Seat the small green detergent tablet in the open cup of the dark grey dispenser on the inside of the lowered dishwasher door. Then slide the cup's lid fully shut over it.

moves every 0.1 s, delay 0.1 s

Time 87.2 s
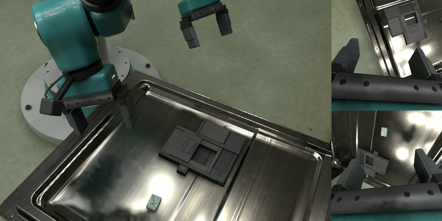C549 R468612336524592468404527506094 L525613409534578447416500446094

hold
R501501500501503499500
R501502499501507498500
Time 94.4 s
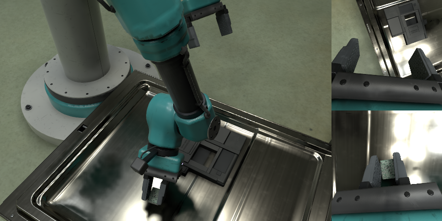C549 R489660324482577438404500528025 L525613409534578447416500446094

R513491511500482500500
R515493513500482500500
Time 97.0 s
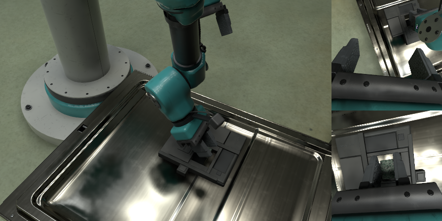C549 R524661356554579470451500413025 L525613409534578447416500446094

R501505499
R501505499
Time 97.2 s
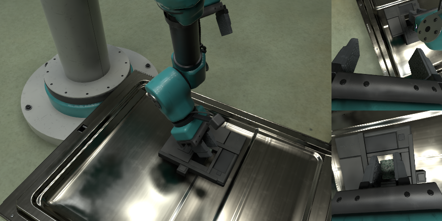C549 R524661356554579470451500413025 L525613409534578447416500446094

R501505500
R501505500
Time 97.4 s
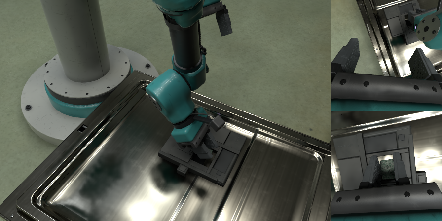C549 R524662356554579470451500413025 L525613409534578447416500446094

R500506500
R499506500
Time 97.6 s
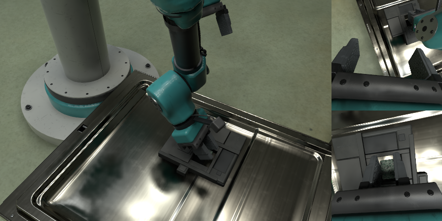C549 R524663356554579470451500413025 L525613409534578447416500446094

R500505500500501500500
R500505500
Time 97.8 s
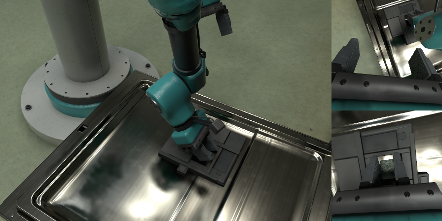C549 R524665356554579470451500413025 L525613409534578447416500446094

R500505501
R500505500
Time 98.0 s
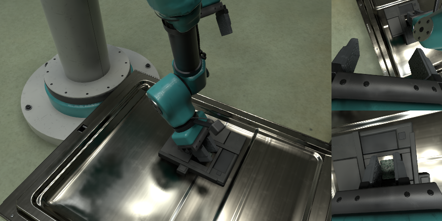C549 R524666356554579469451500413025 L525613409534578447416500446094

R500505500
R500504500
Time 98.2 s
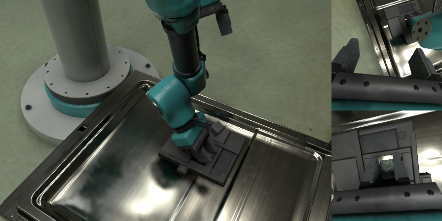C549 R524667356554579469451500413025 L525613409534578447416500446094

hold
hold
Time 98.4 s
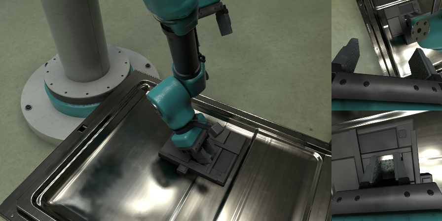C549 R524668356554579469451500413025 L525613409534578447416500446094

R500501500500500500510
R500501500500500500505
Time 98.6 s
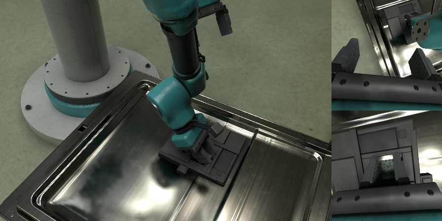C549 R524668356554579469451500413025 L525613409534578447416500446094

hold
hold
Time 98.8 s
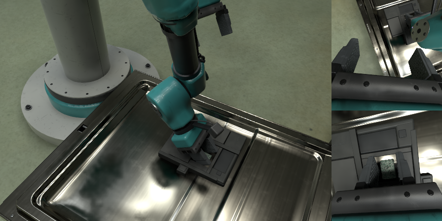C549 R524668356554578469451500413035 L525613409534578447416500446094

hold
hold
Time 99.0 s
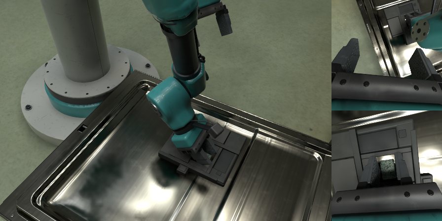C549 R524668356554579469451500413030 L525613409534578447416500446094

hold
R500497500
R500492500
R499486500
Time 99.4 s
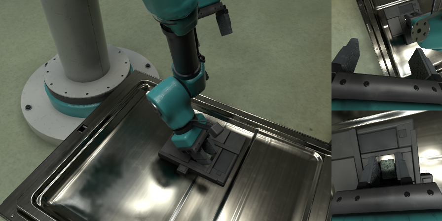C549 R524668356554579469451500413030 L525613409534578447416500446094

R497483502500500499500
R491485506499500497500
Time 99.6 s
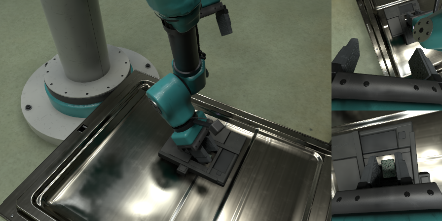C549 R524665356554578469451500413030 L525613409534578447416500446094

R485489510498500496476
R481497512498500496500
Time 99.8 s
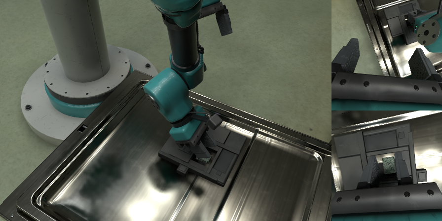C549 R522661357555577469451500413030 L525613409534578447416500446094

R482504511497500496500
R487509509498500496500
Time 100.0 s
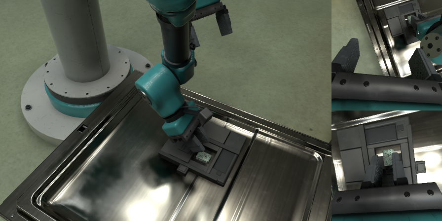C549 R518660360557575468451500413017 L525613409534578447416500446094

R493510505499500497500
hold
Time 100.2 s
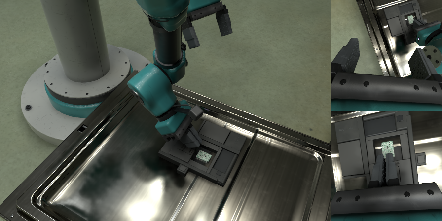C549 R515662362560573466451500413002 L525613409534578447416500446094

R499502501
hold
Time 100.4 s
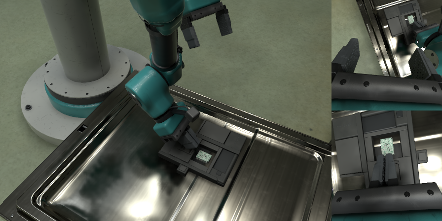C549 R514663362561572466451500413002 L525613409534578447416500446094

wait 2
R503500498
R508501495
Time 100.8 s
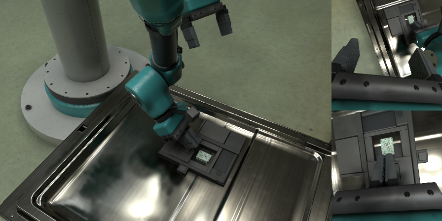C549 R514663362561572466451500413002 L525613409534578447416500446094

R514501492
R517501490
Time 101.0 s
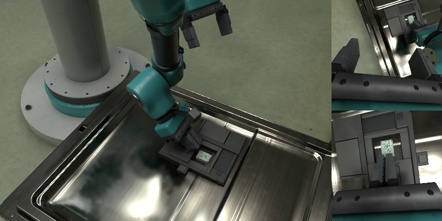C549 R516664361561572466451500413002 L525613409534578447416500446094

R520502488
R520502489
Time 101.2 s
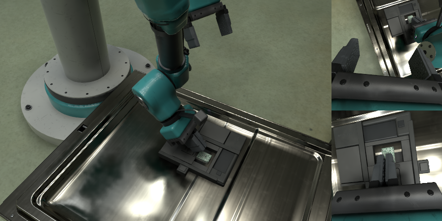C549 R520664359561572466451500413002 L525613409534578447416500446094

R517501490
R514501492
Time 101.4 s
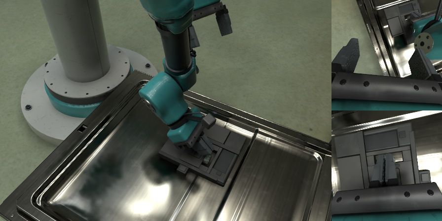C549 R524664357560572466451500413002 L525613409534578447416500446094

R510502494
R507502496
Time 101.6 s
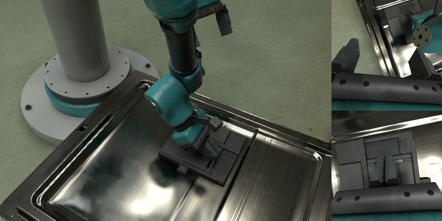C549 R527664355560572466451500413002 L525613409534578447416500446094

R505501497
R504501498
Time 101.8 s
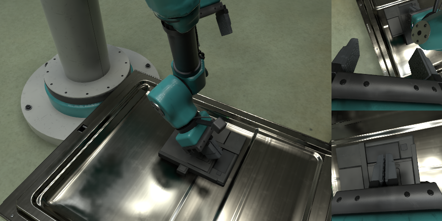C549 R529664354560572466451500413002 L525613409534578447416500446094

R503501498
R504501498
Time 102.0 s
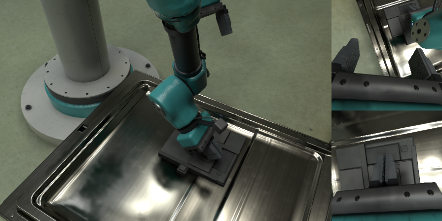C549 R529664354560572466451500413002 L525613409534578447416500446094

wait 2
R501496499499500499510
R501491499499500498538
